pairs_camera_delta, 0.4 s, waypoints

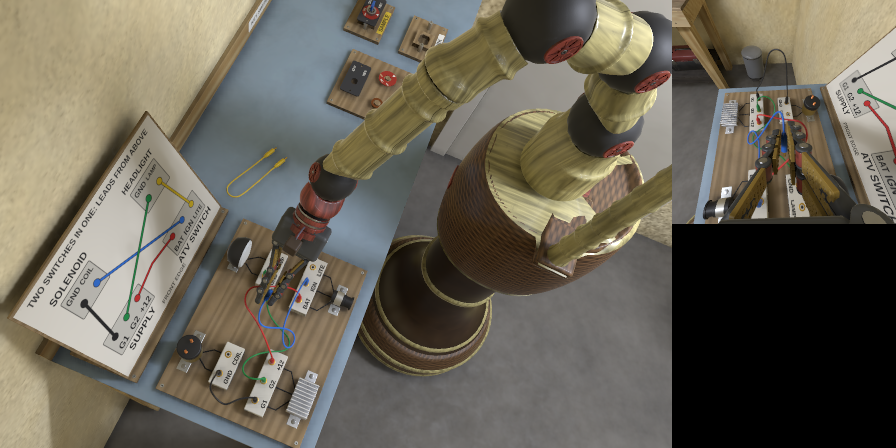R -130 135 1067, -45 77 44, -87 -49 -3, 9. Base. Camera 2127, 15 -39 -91

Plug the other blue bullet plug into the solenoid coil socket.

position x=-68 y=+90 z=+14 rotation rx=-10.6 ry=-3.5 rz=-0.1 grip=-8 | base forward=+0 left=+0 turn_left=+0.0
